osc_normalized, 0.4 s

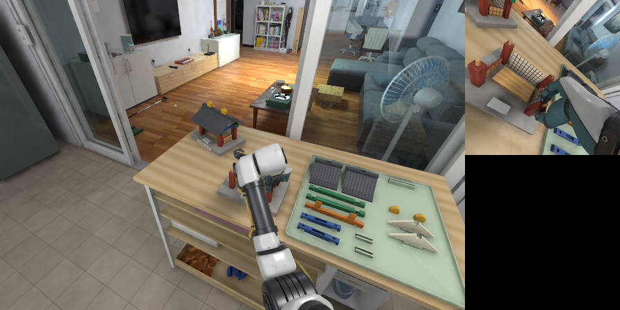R 570 -305 93, -1 -1 -100, 74 -68 0, 16, tips 16 30 124, 24 60 125, 7 61 125, -10 42 56, -22 42 51. Base. Camera 93 -27 630, 77 -22 -60, -27 -96 1

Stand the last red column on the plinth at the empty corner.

[0.002, 0.002, -0.008, 0.000, 0.000, 0.000, 0.72, -0.009, -0.072, 0.019, 0.007, 0.041, 0.012, 0.004, 0.032, 0.011, 0.000, 0.000, 0.000, 0.000, 0.000, 0.000, 0.000, 0.000, 0.000]
